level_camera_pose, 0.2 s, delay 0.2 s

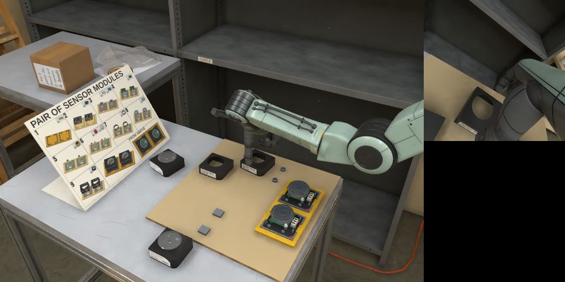R 122 758 1005, 0 100 0, 63 0 78, 61, tips 20 1 149, 20 112 150, 8 52 90, -13 48 80. Base. Camera 829, -2 58 82, 100 3 0
R531690501500600500563500578061t500500500i500500500m500500500r500500500 B500500500

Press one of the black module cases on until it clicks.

R530690502500600500563500577062t500499500
